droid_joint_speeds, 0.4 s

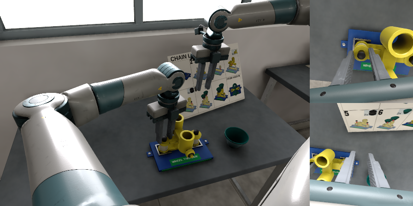R joints 110 56 -110 115 -82 83 -104, 541 -317 208, 0 0 -100, -33 -94 0, 30. L joints 79 5 -90 100 -101 91 -89, 500 -97 82, 0 1 -100, -8 -100 -1, 36. Torso joints 731. Camera 116 246 638, 63 -48 -61, -59 -81 3

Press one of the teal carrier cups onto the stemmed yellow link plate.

[0.00, 0.00, 0.00, 0.00, 0.00, 0.00, 0.00, 0.77, 0.07, 0.00, 0.05, 0.03, 0.08, 0.05, 0.02, 0.72, 0.000]
